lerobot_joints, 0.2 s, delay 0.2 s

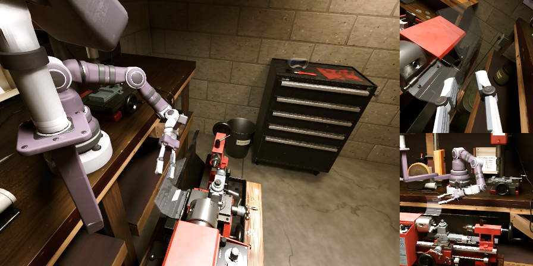R joints -5 96 -15 62 72 49 34, 174 -211 1067, -53 -80 -29, -72 25 65, 24. Camera 26 -574 1465, 47 67 -58, 84 -54 5
{"j1.pos": -4.9, "j2.pos": 95.8, "j3.pos": -15.4, "j4.pos": 62.1, "j5.pos": 71.8, "j6.pos": 48.5, "j7.pos": 34.2, "grip.pos": 26}

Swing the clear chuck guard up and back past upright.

{"j1.pos": -10.2, "j2.pos": 98.4, "j3.pos": -26.0, "j4.pos": 55.2, "j5.pos": 65.8, "j6.pos": 60.6, "j7.pos": 32.9, "grip.pos": 26}
